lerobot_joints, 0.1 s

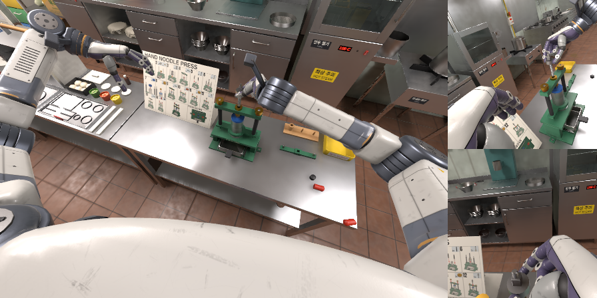R joints 63 27 -72 106 21 -68 117, 617 28 1097, 30 64 -71, 91 -40 2, 14, tips 14 28 124, 15 68 125, 6 45 63, -10 43 56, -22 42 51. L joints 55 58 -33 67 116 -88 -44, 567 375 1143, -15 -42 -90, -59 76 -26, 90, tips 15 6 124, 20 -99 125, 4 -99 125, -12 -99 121, -28 -99 105. Torso joints 807. Base. Head 9 58. Camera 118 11 1504, 52 8 -85, 16 -99 0
{"right_j1.pos": 62.7, "right_j2.pos": 26.6, "right_j3.pos": -71.9, "right_j4.pos": 105.9, "right_j5.pos": 20.9, "right_j6.pos": -68.3, "right_j7.pos": 117.0, "right_grip.pos": 14, "right_thumb_x.pos": 14.1, "right_thumb_y.pos": 27.7, "right_thumb_z.pos": 124.1, "right_index_x.pos": 14.6, "right_index_y.pos": 68.3, "right_index_z.pos": 124.9, "right_middle_x.pos": 6.4, "right_middle_y.pos": 44.8, "right_middle_z.pos": 62.6, "right_ring_x.pos": -10.0, "right_ring_y.pos": 43.1, "right_ring_z.pos": 55.8, "right_little_x.pos": -21.7, "right_little_y.pos": 41.6, "right_little_z.pos": 51.3, "left_j1.pos": 54.5, "left_j2.pos": 57.7, "left_j3.pos": -33.1, "left_j4.pos": 67.1, "left_j5.pos": 116.3, "left_j6.pos": -87.8, "left_j7.pos": -44.3, "left_grip.pos": 94, "left_thumb_x.pos": 14.9, "left_thumb_y.pos": 5.8, "left_thumb_z.pos": 124.4, "left_index_x.pos": 20.4, "left_index_y.pos": -99.2, "left_index_z.pos": 125.2, "left_middle_x.pos": 4.2, "left_middle_y.pos": -99.4, "left_middle_z.pos": 125.2, "left_ring_x.pos": -12.1, "left_ring_y.pos": -99.4, "left_ring_z.pos": 121.4, "left_little_x.pos": -28.2, "left_little_y.pos": -99.1, "left_little_z.pos": 105.1, "t1.pos": 807.4, "forward.pos": 0.0, "left.pos": 0.0, "turn_left.pos": 0.0, "pan.pos": 9.0, "tilt.pos": 58.0}

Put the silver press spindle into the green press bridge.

{"right_j1.pos": 61.9, "right_j2.pos": 26.6, "right_j3.pos": -72.1, "right_j4.pos": 105.5, "right_j5.pos": 20.0, "right_j6.pos": -67.7, "right_j7.pos": 117.3, "right_grip.pos": 0, "right_thumb_x.pos": 17.1, "right_thumb_y.pos": 49.1, "right_thumb_z.pos": 117.0, "right_index_x.pos": 18.2, "right_index_y.pos": 46.6, "right_index_z.pos": 118.0, "right_middle_x.pos": 6.5, "right_middle_y.pos": 44.8, "right_middle_z.pos": 62.6, "right_ring_x.pos": -10.3, "right_ring_y.pos": 42.5, "right_ring_z.pos": 55.9, "right_little_x.pos": -21.0, "right_little_y.pos": 40.7, "right_little_z.pos": 52.1, "left_j1.pos": 54.5, "left_j2.pos": 57.8, "left_j3.pos": -33.0, "left_j4.pos": 67.2, "left_j5.pos": 116.4, "left_j6.pos": -87.7, "left_j7.pos": -44.3, "left_grip.pos": 94, "left_thumb_x.pos": 15.0, "left_thumb_y.pos": 6.1, "left_thumb_z.pos": 124.4, "left_index_x.pos": 20.5, "left_index_y.pos": -100.0, "left_index_z.pos": 125.2, "left_middle_x.pos": 4.3, "left_middle_y.pos": -98.8, "left_middle_z.pos": 125.1, "left_ring_x.pos": -12.1, "left_ring_y.pos": -99.4, "left_ring_z.pos": 121.4, "left_little_x.pos": -27.9, "left_little_y.pos": -98.6, "left_little_z.pos": 105.1, "t1.pos": 807.5, "forward.pos": 0.0, "left.pos": 0.1, "turn_left.pos": 0.0, "pan.pos": 8.9, "tilt.pos": 58.0}
